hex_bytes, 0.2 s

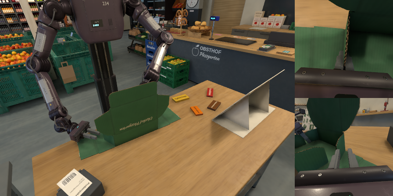R -297 588 597, 95 10 -28, -29 3 -96, 20. L -2 625 753, 15 94 -29, -88 0 -47, 2. Base. Camera 1427, -2 53 85, 100 5 0

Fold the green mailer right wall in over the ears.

7E97E38659027447A1D15800800800800800800FFE800800800
